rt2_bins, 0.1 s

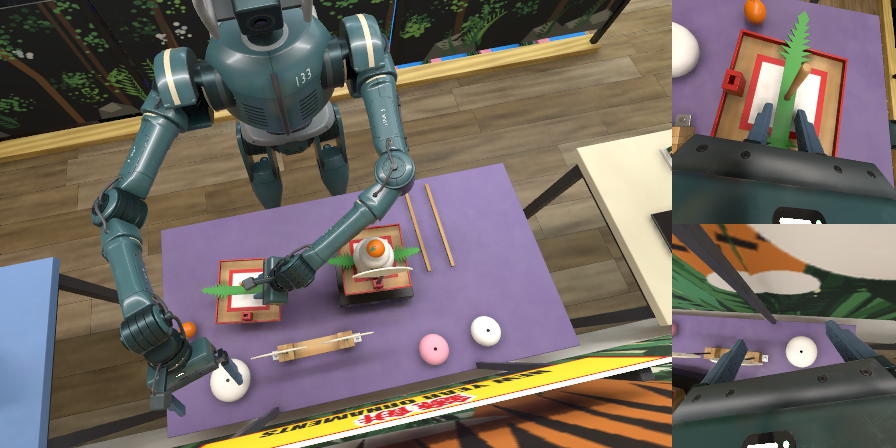R 710 -253 253, 56 15 -81, 26 -97 1, 110. L 488 -162 85, -10 -59 -80, -99 16 0, 32. Base. Camera 705 23 1020, -35 5 -94, 21 98 -3

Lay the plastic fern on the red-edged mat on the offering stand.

0 128 128 128 128 128 128 0 128 128 128 128 128 128 166 128 128 128
